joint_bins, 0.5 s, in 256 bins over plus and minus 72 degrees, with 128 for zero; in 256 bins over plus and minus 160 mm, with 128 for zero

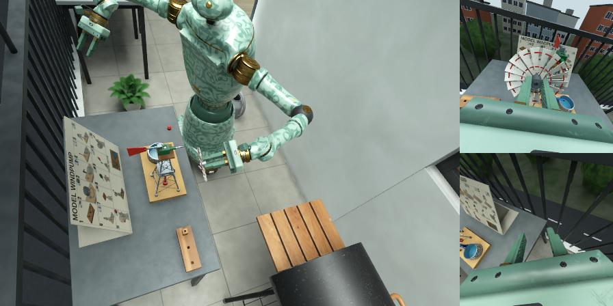R joints 111 60 -75 118 -136 87 21, 598 -233 318, 69 18 -70, 25 -97 0, 43. L joints 125 104 -105 106 -52 39 -64, 534 471 303, 84 -47 -26, -49 -87 0, 20. Torso joints 197. Base. Camera 929 761 1144, -49 -27 -83, -71 68 20

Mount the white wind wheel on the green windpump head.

128 128 128 128 128 128 128 101 171 142 71 131 176 108 70 1 128 128 128 128
